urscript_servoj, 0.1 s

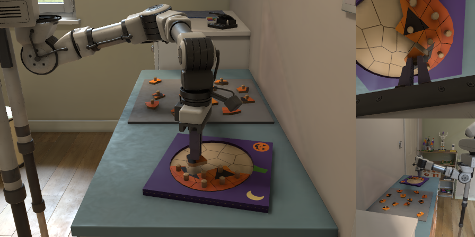R joints 11 105 95 85 75 87 -65, 571 -464 838, 0 1 -100, -52 -86 -1, 9. Torso joints 506. Base. Camera 342 -1174 1229, 24 89 -38, 96 -26 -1
servoj([0.2004, 1.8287, 1.6573, 1.4919, 1.3022, 1.5156, -1.1311])
rq_move(233)
set_torso([0.506])
set_base([0.000, 0.000, 0.0000])

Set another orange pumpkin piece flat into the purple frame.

servoj([0.2107, 1.8175, 1.6707, 1.4936, 1.3165, 1.4972, -1.1511])
rq_move(254)
set_base([0.000, 0.000, -0.0001])
